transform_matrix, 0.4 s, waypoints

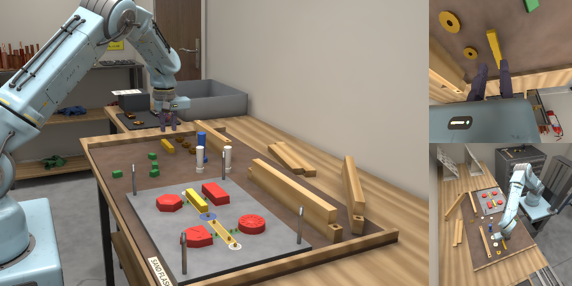R 533 338 81, -1 0 -100, -100 3 1, 23. Base. Camera 162 -840 445, 39 86 -32, 91 -41 1
matrix: -0.028 -1.000 -0.006 0.533 -1.000 0.028 0.001 0.338 -0.001 0.006 -1.000 0.081; gripper: 0.023
base: 0.000 0.000 0.000

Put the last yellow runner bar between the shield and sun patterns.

matrix: -0.029 -1.000 -0.004 0.536 -1.000 0.029 0.003 0.349 -0.003 0.004 -1.000 0.064
